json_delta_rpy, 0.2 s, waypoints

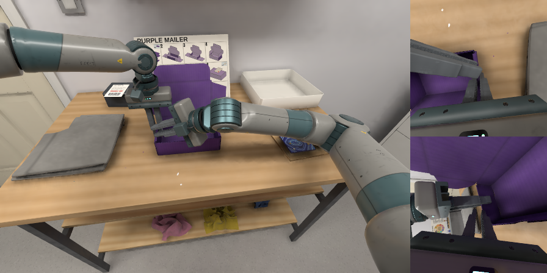R 591 73 87, 48 73 -49, -37 -34 -87, 14. L 633 79 45, 1 0 -100, 3 100 0, 8. Base. Camera 136 -14 458, 73 -11 -67, -16 -99 0

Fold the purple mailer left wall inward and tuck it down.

{"right": {"position": {"x": 1.3, "y": 1.6, "z": -8.3}, "rotation": {"roll": -0.6, "pitch": 0.6, "yaw": 0.0}, "grip": 0.12}, "left": {"position": {"x": -0.1, "y": 0.2, "z": -3.9}, "rotation": {"roll": 0.1, "pitch": 0.2, "yaw": 0.2}, "grip": 0.00}, "base": {"forward": 0.0, "left": 0.1, "turn_left": 0.0}}
